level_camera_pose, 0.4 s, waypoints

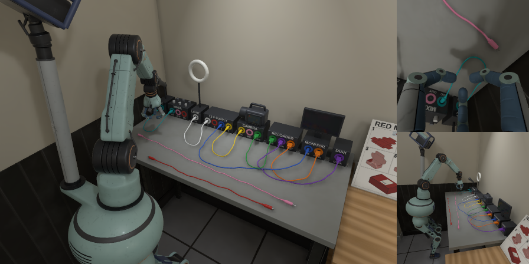R -273 690 1233, -5 99 16, -87 -12 48, 27, tips 0 -21 133, 18 11 133, -19 11 133. Base. Camera 786, -2 54 84, 100 4 0
R432672558495599516413488548027t500500500i500500500m500500500 B500500500

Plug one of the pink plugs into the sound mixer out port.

R416679546488599510404486525027
